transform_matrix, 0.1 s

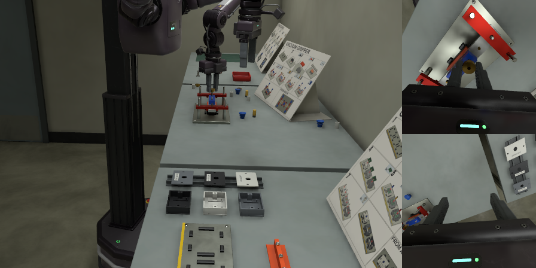R 494 -351 1155, 0 0 -100, -10 -100 0, 79. L 286 39 954, 0 0 -100, 62 78 0, 23. Base. Camera 699 -1585 1390, -25 90 -36, 96 28 2
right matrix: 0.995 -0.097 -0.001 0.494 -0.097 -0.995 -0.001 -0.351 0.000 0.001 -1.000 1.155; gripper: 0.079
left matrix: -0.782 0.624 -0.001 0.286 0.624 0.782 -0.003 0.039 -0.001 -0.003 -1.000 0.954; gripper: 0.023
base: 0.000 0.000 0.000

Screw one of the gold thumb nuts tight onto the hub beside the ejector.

right matrix: 0.995 -0.097 -0.001 0.494 -0.097 -0.995 -0.003 -0.350 0.000 0.003 -1.000 1.155
left matrix: -0.782 0.624 0.001 0.287 0.624 0.782 -0.005 0.039 -0.004 -0.003 -1.000 0.948; gripper: 0.001
